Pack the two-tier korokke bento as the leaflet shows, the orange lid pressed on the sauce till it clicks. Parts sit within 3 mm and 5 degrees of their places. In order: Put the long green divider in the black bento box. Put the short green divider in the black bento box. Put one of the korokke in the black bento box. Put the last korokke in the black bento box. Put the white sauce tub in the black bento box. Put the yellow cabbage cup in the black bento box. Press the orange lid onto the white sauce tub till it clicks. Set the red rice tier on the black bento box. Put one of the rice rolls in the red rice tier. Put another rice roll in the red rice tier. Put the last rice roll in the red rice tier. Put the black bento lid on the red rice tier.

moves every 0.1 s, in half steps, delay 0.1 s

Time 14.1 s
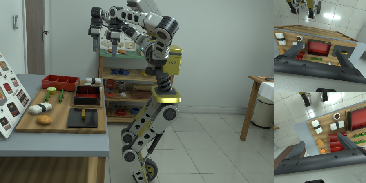C517 R438570655500600500510500400110e454526725 L473564589500600500510500401110e532519548

hold
B500500502
B500500507
B500500515
B500500523
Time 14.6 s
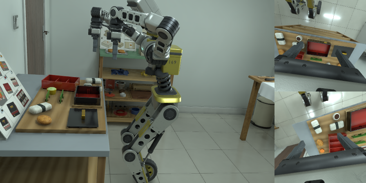C517 R438570654500600500511500401110e454526724 L474564588500600500512500401110e533519548

B500500531
R501500498 L501500498 B500500537
B500500544
B500500550
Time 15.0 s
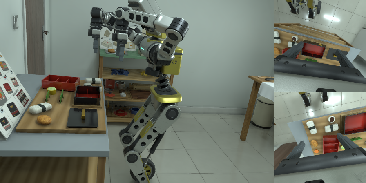C517 R440570644500600500521500402110e449526716 L482564582500600500521500402110e543519548

B500500556
B500500561
B500500567
R501500498 B500500571
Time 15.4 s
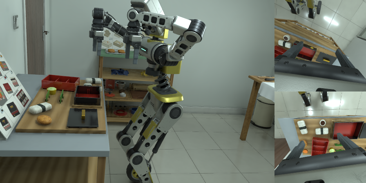C517 R445570627500600500538500408110e442526701 L497564573500600500538500408110e563519551

L503500499 B500500574
B500500577
B500500580
B500500582
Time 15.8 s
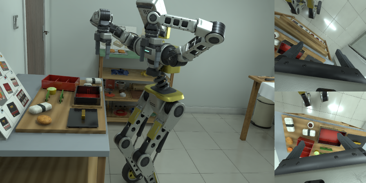C517 R458570604500600500561500421110e436526672 L523564566500600500561500421110e595519562

B500500583
B500500583
B500500582
B500500581
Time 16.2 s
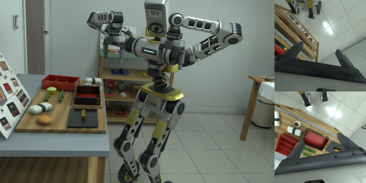C517 R474570588500600500577500436110e437526652 L546564565500600500577500436110e613519575

B500500580
B500500578
B500500574
B500500570
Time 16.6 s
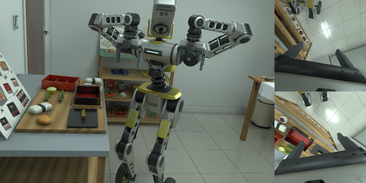C517 R494570575500600500590500456110e443526628 L570564570500600500590500456110e633519596

B500500566
B500500561
L498500499 B500500555
R498500499 B500500549
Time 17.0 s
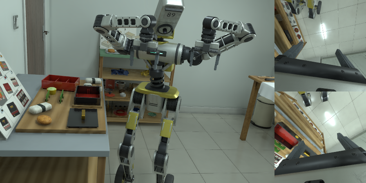C517 R513570568500600500597500475110e453526610 L588564578500600500597500475110e645519617

B500500543
B500500537
B500500530
R499500502 B500500522
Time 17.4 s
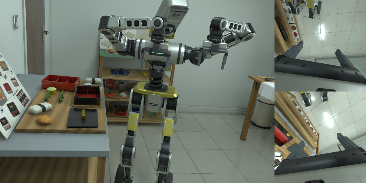C517 R525570566500600500599500487110e461526599 L598564585500600500599500487110e651519631

L498500499 B500500514
R497500501 B500500507
R498500499 B505500502
B517500500
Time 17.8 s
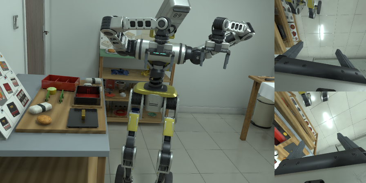C517 R529570565500600500600500491110e464526594 L601564586500600500600500491110e652519636

B531500499
L499502494 B544500500
B553500500
B558500500
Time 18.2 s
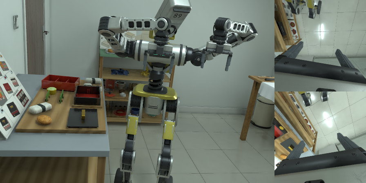C517 R527570550500600500600500491110e463526583 L599564572500600500600500491110e651519625

B558500500
B553500501
B544500500
B532500500
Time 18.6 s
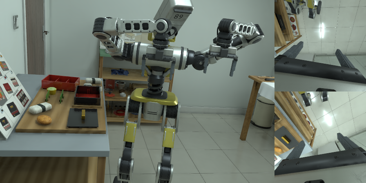C517 R525570523500600500600500491110e460527554 L597565545500600500600500491110e648519596

B518500500
B505500499
B499500493
B498500486
